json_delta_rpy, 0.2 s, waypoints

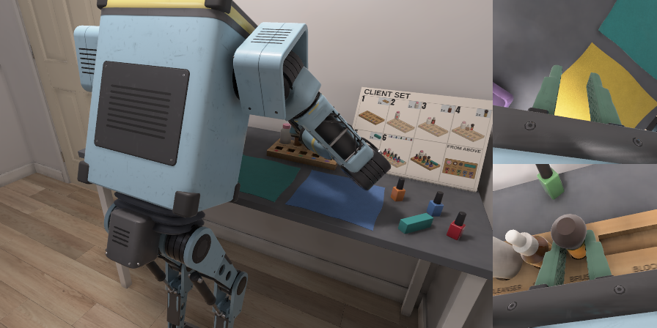R 518 -229 854, 77 1 -64, 1 -100 -1, 23. L 366 124 995, 17 -36 -92, -91 -41 -1, 31. Base. Camera -608 -497 1314, 80 39 -45, 44 -90 1

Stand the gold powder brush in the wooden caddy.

{"right": {"position": {"x": 0.0, "y": 0.0, "z": -5.0}, "grip": 0.14}, "base": {"forward": 0.1, "left": 0.0, "turn_left": 0.0}}
